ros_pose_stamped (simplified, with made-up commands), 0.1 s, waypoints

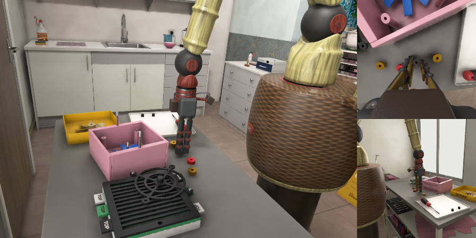R 458 95 33, 0 0 -100, 21 -98 0, 19. Camera 510 848 434, -4 -93 -37, -100 2 7
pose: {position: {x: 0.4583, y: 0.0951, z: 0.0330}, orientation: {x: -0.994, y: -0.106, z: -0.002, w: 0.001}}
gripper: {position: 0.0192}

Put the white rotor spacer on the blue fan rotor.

pose: {position: {x: 0.4570, y: 0.0943, z: 0.0527}, orientation: {x: -0.994, y: -0.109, z: -0.002, w: 0.001}}
gripper: {position: 0.0176}
